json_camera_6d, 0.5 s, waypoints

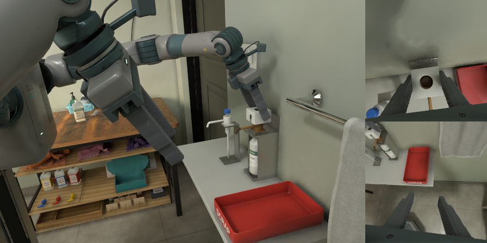R -21 35 423, 49 67 56, 21 54 -82, 56. L 255 -28 843, 49 78 39, 24 32 -92, 57. Base. Camera 522, -9 -93 -34
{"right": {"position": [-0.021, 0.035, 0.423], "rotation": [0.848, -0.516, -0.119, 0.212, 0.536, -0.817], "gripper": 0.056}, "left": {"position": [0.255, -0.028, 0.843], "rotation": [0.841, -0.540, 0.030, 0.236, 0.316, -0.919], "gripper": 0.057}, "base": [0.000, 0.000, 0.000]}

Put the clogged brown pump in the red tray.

{"right": {"position": [0.043, 0.028, 0.499], "rotation": [0.697, -0.638, -0.329, 0.317, 0.685, -0.656], "gripper": 0.056}, "left": {"position": [0.202, -0.079, 0.872], "rotation": [0.839, -0.544, 0.026, 0.236, 0.320, -0.918], "gripper": 0.047}, "base": [0.000, 0.001, 0.000]}
